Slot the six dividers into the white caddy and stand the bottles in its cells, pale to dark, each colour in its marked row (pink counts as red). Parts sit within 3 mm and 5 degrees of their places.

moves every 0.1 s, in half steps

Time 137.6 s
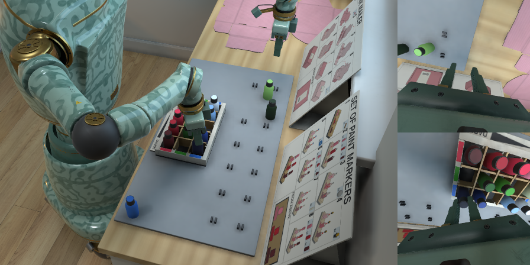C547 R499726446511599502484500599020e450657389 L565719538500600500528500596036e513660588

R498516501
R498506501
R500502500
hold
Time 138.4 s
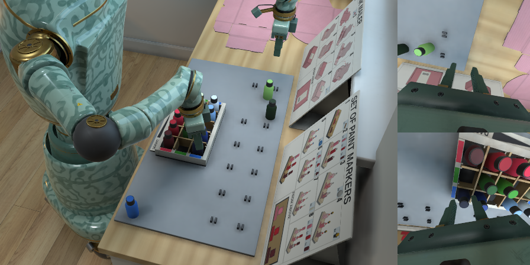C547 R499728446512599502484500599036e450659389 L565719538500600500528500596036e513660588

hold
R500496500 L497500499
R497476499 L495500491
R494458494500502500500 L493498481
R472460469499508503500 L489496470
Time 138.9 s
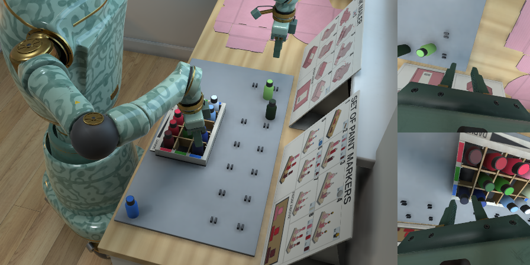C547 R498723446512599502485500599036e449656388 L565719535500600500528500596036e513660586

R450474441499514504500 L487498462
R439488428499518504500 L485498457
R433496424499520504500 L487498456
R433500424500520506500 L487498458
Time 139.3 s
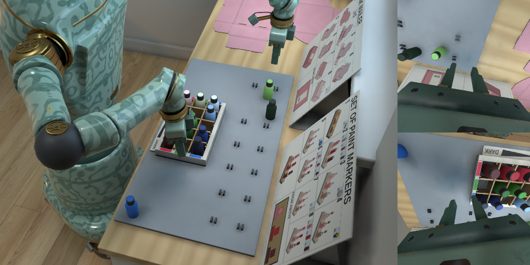C547 R486720431509600501497500600036e432654379 L562719526500600500528500596036e514660581

R433500424498520507500 L486498460
R433500424498520507500 L486498460
R431500424500520506500 L485500458
R431502424500518506500 L487500458
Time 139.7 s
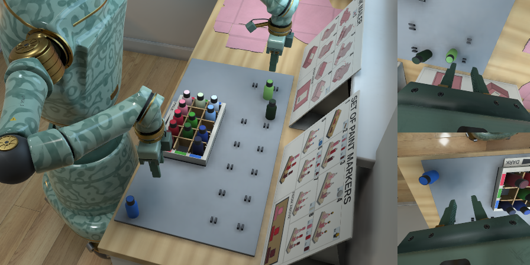C547 R472720415505600500513499599036e410658374 L559719517500600500528500596036e515660575

R434502426500518506500 L488502460
R444500437500516506500 L488504466
R454500448499514504500 L491508475
R466502463499510504500 L495510487
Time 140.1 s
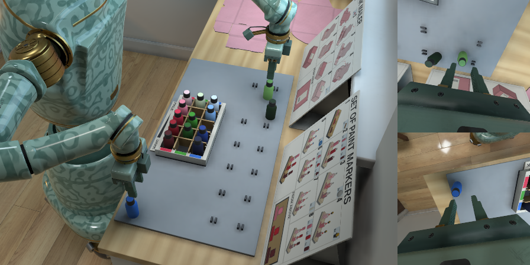C547 R460720401502600500524499597036e391661375 L557720510500600500528500596036e515660569

R478506478499506504500 L496510495
R489506487
R496504495498502501500 L500504500
hold
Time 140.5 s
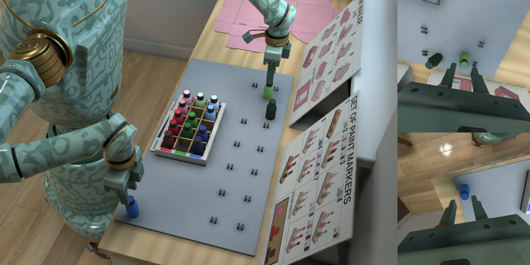C547 R457721398500600500527500596036e388662375 L557722509500600500528500596036e515661568

R500502500
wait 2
R498498501
hold
L499500503
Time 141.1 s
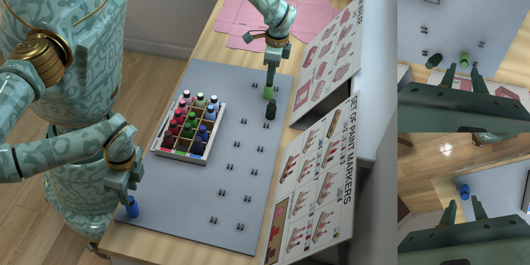C547 R457721398500600500528500596036e388662375 L557722509500600500528500596036e515661568

L499510503
L499520504
L501526502
L500530500
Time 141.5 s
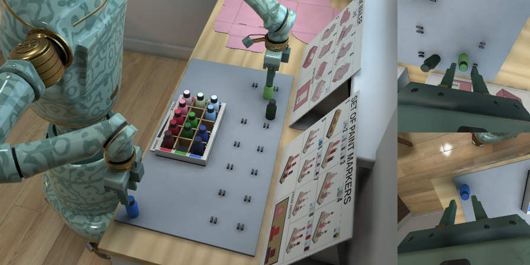C547 R457721398500600500528500596036e388662375 L557727509500600500528500596036e515663568

L500524500
L498514501
L498508501
hold
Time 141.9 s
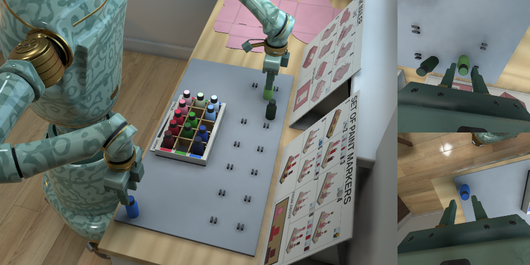C547 R457721398500600500528500596036e388662375 L557730509500600500528500596036e515666568

L500500500
hold
hold
L498498501500500500481
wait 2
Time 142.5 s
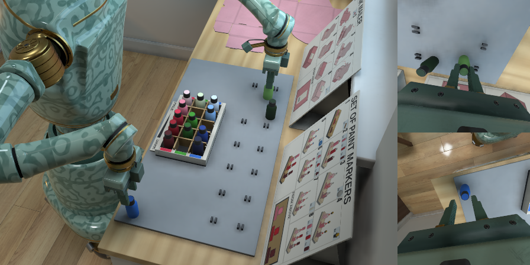C547 R457721398500600500528500596036e388662375 L557730509500600500528500596020e515666568

L501500502
L498486501
L498464501500500500496
L490438495
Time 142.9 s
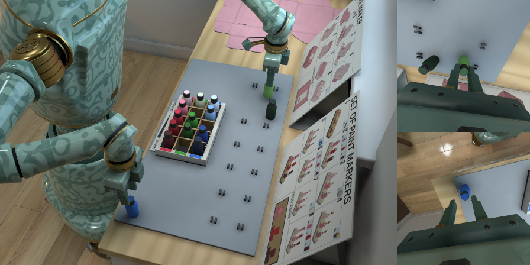C547 R457722398500600500528500596036e388662375 L557726509500600500528500596020e515664568

L473418488
L452420479
L433436471
L417456463
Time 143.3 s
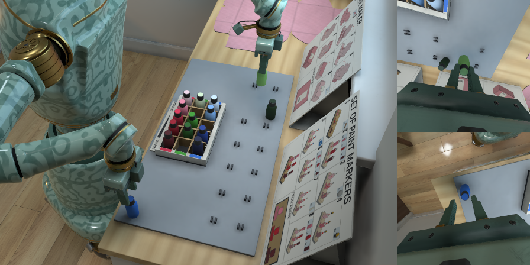C547 R457721398500600500528500596036e388662375 L547710505501600500528500596020e515654570

L410474460
L407486458
L406494456
L405500457
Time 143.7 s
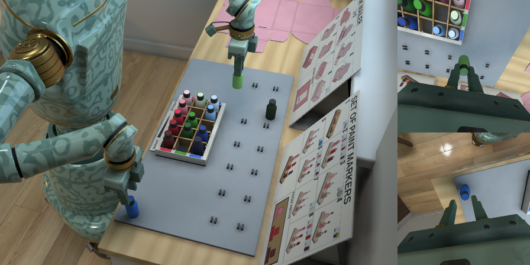C547 R457721398500600500528500596036e388662375 L527707495501600500528500596020e514648567

L405500457
L406502456
L406506456
L420516464
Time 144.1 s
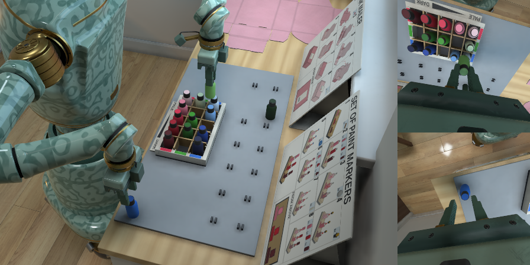C547 R457721398500600500528500596036e388662375 L507708486501600500528500596020e513644557

L443528476
L468536486
L487532494
L496522499
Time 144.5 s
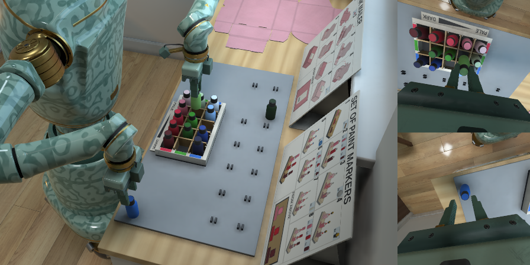C547 R457722398500600500528500596036e388662375 L498715482500600500528500596020e512647552

L500514500
hold
hold
hold
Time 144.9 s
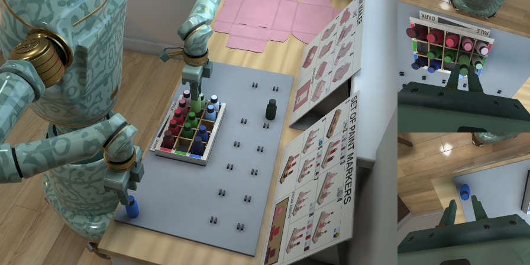C547 R457721398500600500528500596036e388662375 L499717482500600500528500596020e512648552

R499510504 L501516502
R498520507 L502532499
R498528505 L502542499
R499528503 L500542500
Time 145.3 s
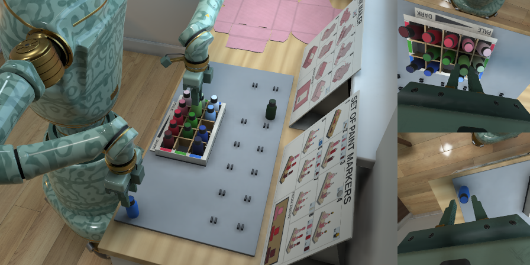C547 R456726399500600500528500596036e389663375 L499723482500600500528500596020e513653551

R501522502 L498532501
R501514502 L498522501
R498508501 L501512502
R498504501 L500506500
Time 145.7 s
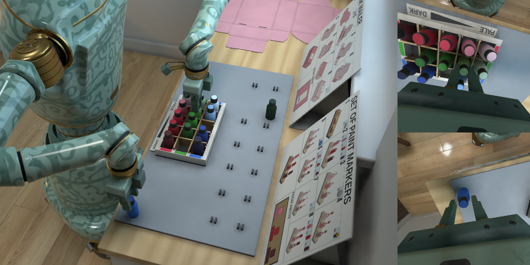C547 R457729399500600500528500596036e389663375 L499728482500600500528500596020e513656551

hold
hold
R500500500500500500481 L498502501500500500516
hold
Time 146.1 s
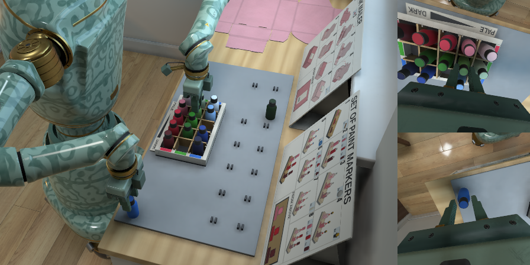C547 R456730399500600500528500596036e389663375 L499729482500600500528499596035e513656550

hold
hold
R500494500 L500494500
R498474501500500500496 L501482502
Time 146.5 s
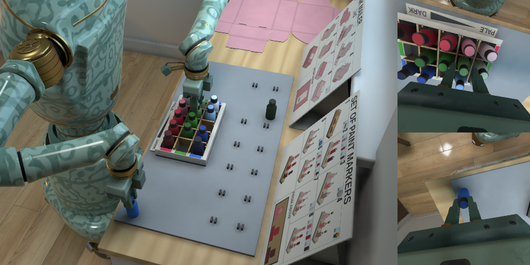C547 R457729399500600500528500596020e389663375 L499728482500600500528500596036e513656550

R499450503 L503468501
R505426509 L520460504499504498500
R514412521 L542462504499510498500
R530424544 L557478506499512498500
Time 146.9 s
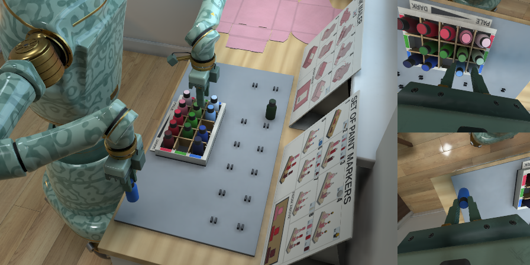C547 R459712402500600500528500596020e390661375 L505720482501600500532500595036e513652553

R544446565e578464494 L565492505499514496500e503502508
R553468579e595458499 L568498506498514494500e505518515
R557486584502500499500e601460505 L568498506496514495500e505524515
R558496586 L568500506497514497500
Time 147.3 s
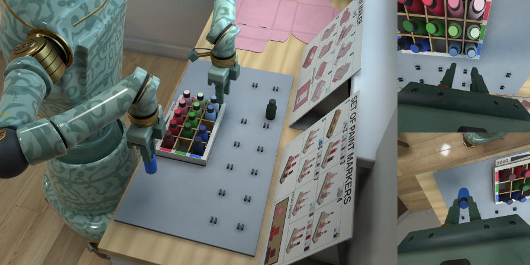C547 R471707419499600500528501596020e411653375 L521720483504600498542500591036e514655556

R559498585 L570500505498516494500
R559500585 L568500506498516494500
R558500588 L568498506498514494500
R558500588 L568498506498514494500
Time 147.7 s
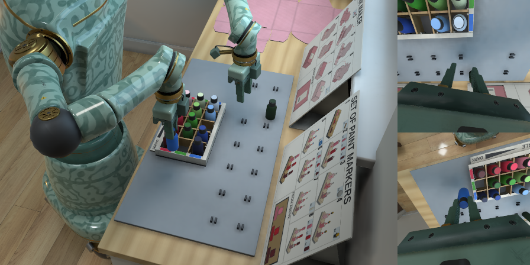C547 R484707437499600499528501596020e434647382 L536720485506600496553500585036e515659557

R558500588 L567498504497514497500
R558500586 L565498505497514497500
R558500586 L565500505496514495500
R558502586 L556500504498512494500
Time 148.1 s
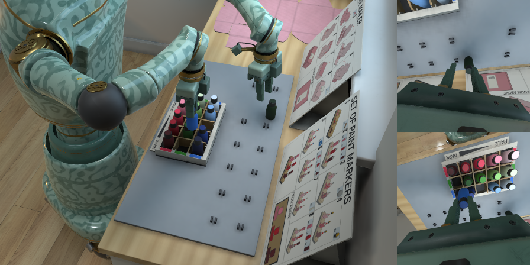C547 R496707456499600499528501596020e454643395 L551720486508599493562500579036e514662555

R556508582 L543500502499510496500
R540522560 L530502500499506496500
R523536536 L520504502499504496500
R512538515 L508502499
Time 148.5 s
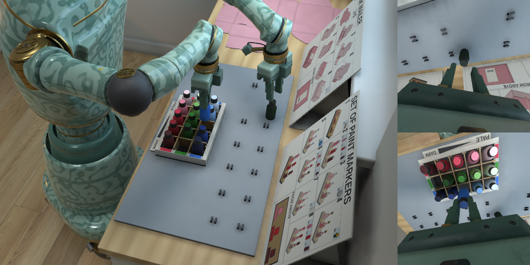C547 R504712467499600499528501596020e466645407 L557721486509599493566500575036e514664552

R504530505 L502502499
R500520500
R498510501 L498500501
hold
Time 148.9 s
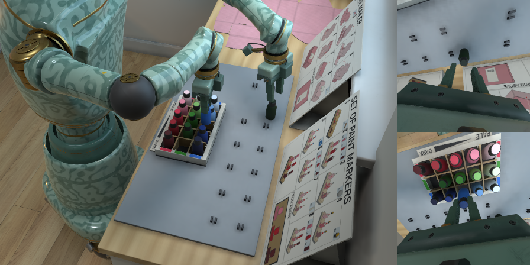C547 R505716468500600500528500596020e467649408 L557721486510599492566499576036e514664552

hold
hold
R499516498 L496510501
R501532496 L494522500
R501540497 L496528499
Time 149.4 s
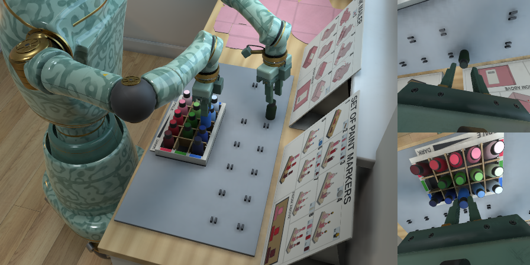C547 R505720467500600500528501596020e467651407 L556724486509599493566499576036e514666552

R500542500 L500528500
R498532501 L500522500
R498520501 L498514501
R498512501 L498506501
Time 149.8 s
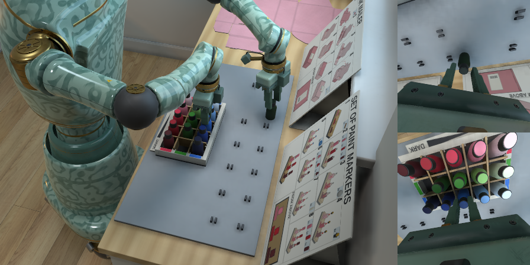C547 R505727467500600500528500596020e468656407 L557729486509599493566499576036e513669552

R500506500 L498504501
hold
R498500501
hold
hold
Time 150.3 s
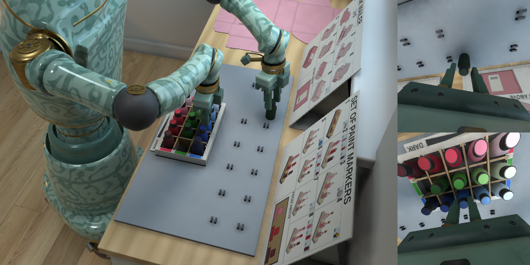C547 R505728467500600500528500596020e468656408 L556730486510599492566499575036e513669552

R498500501502500499516 L500498500498500501481
hold
R500500500500500500500 L498498501500500500500
hold
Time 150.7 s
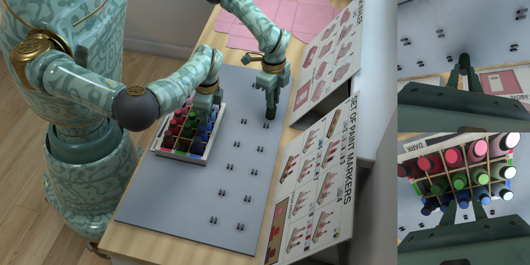C547 R505729467500600500528500596036e468657407 L556730486509599492566500575020e513669552

R498486501 L498498501500500500496
R497464499
R496442489 L498486501
R491426475 L498464501
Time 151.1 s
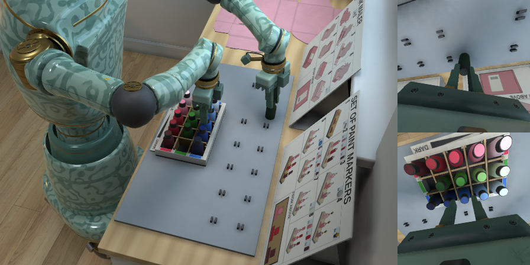C547 R505721466500600500528500596036e466652406 L556729486509599492566500575020e514669552

R485426458 L490438495
R480440437 L472418486
R475458422 L453420476
R474474414 L435436466
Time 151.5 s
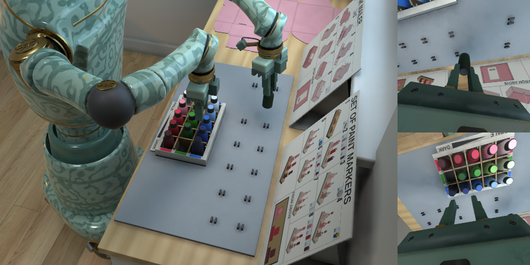C547 R501708453500600500528499596036e456644396 L551713483510599492565500576020e514660553

R473488410 L420456458
R472496408 L412474454
R472500408 L409488451
R473500410 L409496451
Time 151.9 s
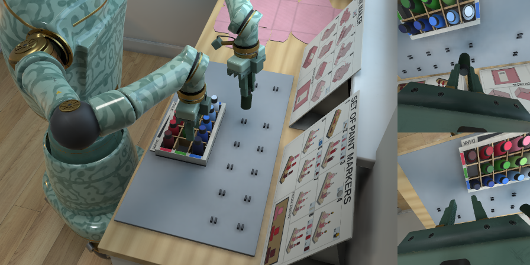C547 R495707433500600501528499596036e441647385 L533707473510599492565500576020e513654549

R475500417 L409498451
R479500433498500501500 L410498453501500502500
R482498449 L410500453
R487498464 L410500453
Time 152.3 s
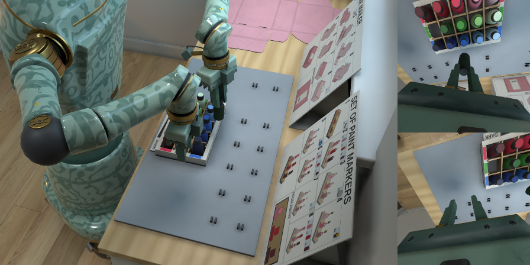C547 R490707418500600501527499596036e429649379 L513707462509599492565500576020e509651539

R492498477 L410500453
R496500489 L411504453
R499500496 L424516459
R499498498 L445530470
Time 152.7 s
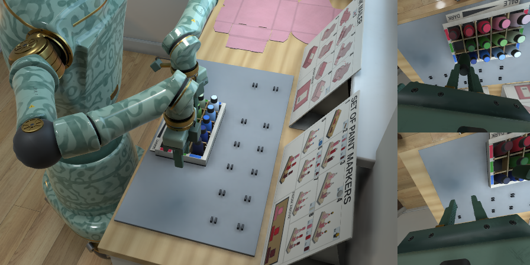C547 R489707414500600500528500596036e427650378 L494709452509599492565500576020e503649527

R500498500 L469536483
L487532494
L496522501
L499512503
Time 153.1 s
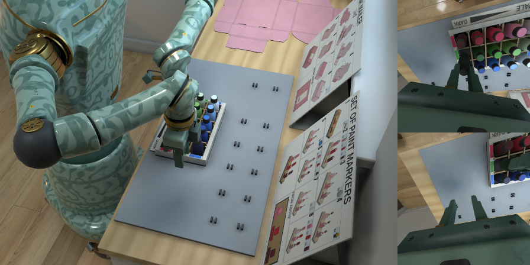C547 R489707414500600500528500596036e427650378 L490716450509599492565500576020e501653524

hold
L500502500
L500500500
hold
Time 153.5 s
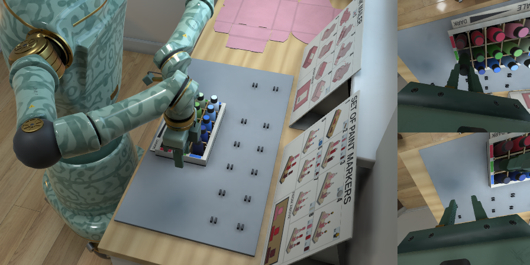C547 R489707414500600500528500596036e427650378 L490717450509599492565500576020e501654524

hold
L498514501
L499530498
L499540498
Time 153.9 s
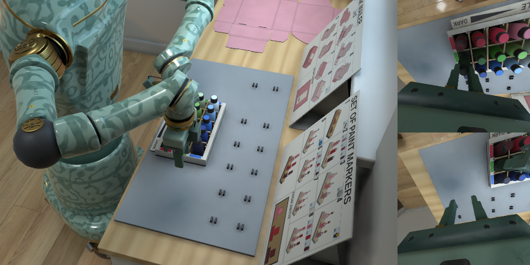C547 R489707414500600500528500596036e427650378 L490722449509599492565500576020e501656524

L500540500
L500532500
L500522500
L499510503
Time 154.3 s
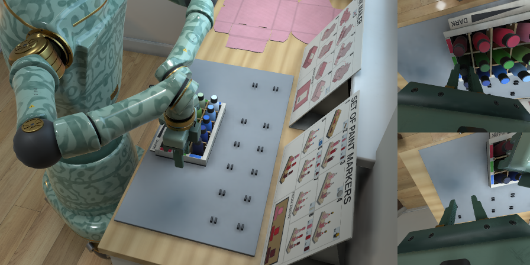C547 R489707414500600500528500596036e427650378 L490728449509599492566500576020e501661523

L499504503
L500502500
hold
hold
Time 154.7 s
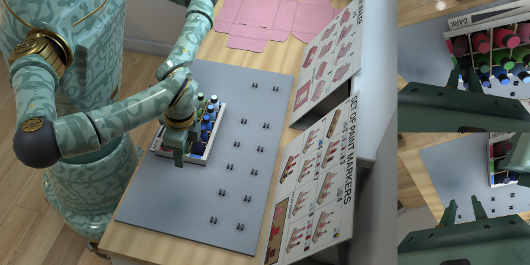C547 R489707414500600500528500596036e427650378 L490728450509599492566500576020e501661523

L500502500500500500516
hold
hold
L498498501
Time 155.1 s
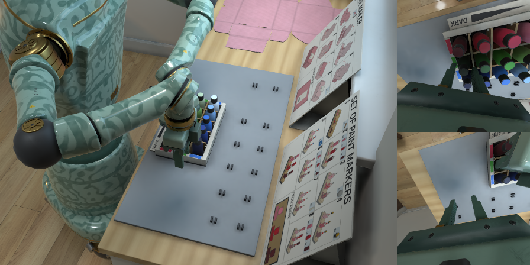C547 R489707414500600500528500596036e427650378 L490729449509599492566500576036e501662523

L498494501
L499474503
L500452506
L505430520
